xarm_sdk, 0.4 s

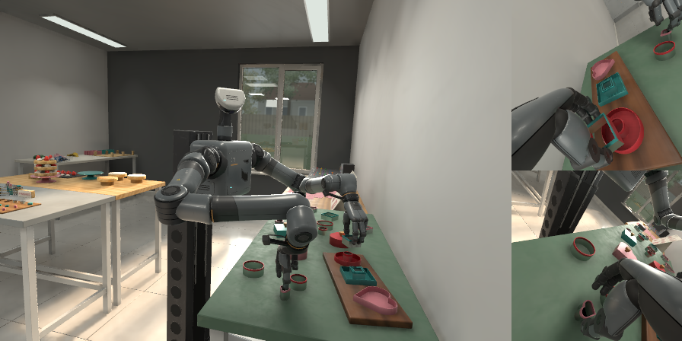R 453 -332 61, 0 0 -100, -45 89 0, 51, tips 17 13 124, 27 80 125, 6 81 125, -13 40 67. L 605 18 103, 1 0 -100, -58 81 0, 49, tips 17 -13 124, 26 -78 125, 6 -78 125, -13 -42 61. Base. Camera 691 -1133 481, -39 91 -13, 92 40 5
right.set_servo_cartesian([452.7, -332.4, 60.6, -179.9, -0.2, -153.0])
right.set_gripper_position(451)
right.move_thumb(16.6, 13.0, 123.7)
right.move_index(26.6, 80.0, 124.7)
right.move_middle(5.6, 80.8, 124.7)
right.move_ring(-13.1, 40.2, 66.6)
left.set_servo_cartesian([604.6, 18.0, 102.8, -180.0, 0.5, -144.4])
left.set_gripper_position(431)
left.move_thumb(16.8, -12.9, 123.7)
left.move_index(26.4, -78.4, 124.9)
left.move_middle(5.6, -77.6, 124.8)
left.move_ring(-13.4, -41.7, 60.7)
base.move(0.0, 0.0, 0.0)

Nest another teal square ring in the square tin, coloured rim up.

right.set_servo_cartesian([452.6, -332.5, 60.5, -180.0, -0.2, -153.0])
right.set_gripper_position(452)
right.move_thumb(16.7, 12.4, 123.7)
right.move_index(27.1, 79.7, 124.7)
right.move_middle(5.6, 80.5, 124.7)
right.move_ring(-13.3, 40.2, 66.1)
left.set_servo_cartesian([631.4, -96.2, 102.3, -179.5, 0.4, -156.1])
left.set_gripper_position(297)
left.move_thumb(16.8, -19.9, 123.2)
left.move_index(26.4, -76.5, 124.7)
left.move_middle(5.6, -74.5, 123.8)
left.move_ring(-13.4, -41.7, 59.8)
